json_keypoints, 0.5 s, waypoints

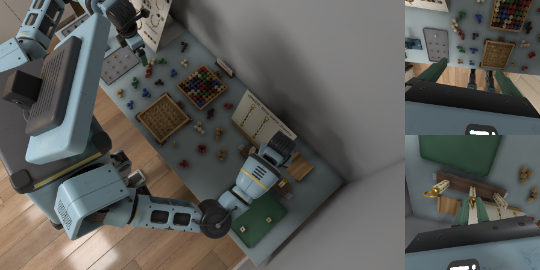R 563 -407 137, 0 0 -100, -56 83 0, 18. L 381 193 292, 0 0 -100, 0 -100 0, 110. Base. Camera 215 -527 1310, 17 29 -94, 82 -57 -3
{"right": {"points": [563.3, -406.2, 257.1, 573.4, -422.2, 137.1, 552.3, -391.1, 137.1]}, "left": {"points": [381.6, 192.8, 411.8, 381.6, 127.8, 291.8, 381.4, 257.8, 291.8]}, "base": [0.0, 0.0, 0.000]}

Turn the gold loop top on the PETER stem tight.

{"right": {"points": [562.5, -406.5, 257.3, 583.3, -422.8, 137.4, 541.5, -391.0, 137.3]}, "left": {"points": [381.4, 192.8, 412.0, 381.4, 127.8, 292.0, 381.3, 257.8, 292.0]}, "base": [0.2, -0.1, 0.000]}
